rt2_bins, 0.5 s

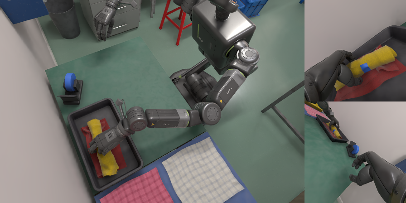R 603 -234 922, 28 19 -94, 79 51 34, 25, tips 15 27 125, 24 67 126, 7 67 125, -10 40 66, -22 39 60. L 833 243 830, 29 0 -96, -96 -1 -29, 55, tips 15 -12 125, 24 -83 125, 6 -82 125, -10 -40 66, -22 -39 60. Base. Camera 790 494 1644, -27 -37 -89, -87 48 7

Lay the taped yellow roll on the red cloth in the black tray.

0 128 128 128 128 128 128 96 128 117 128 128 139 128 128 139 128 128 128 128 128 128 128 99 127 184 130 130 128 105 127 125 128 128 128 128 128 128 128 128 128 128 128 128 128 128 128 128
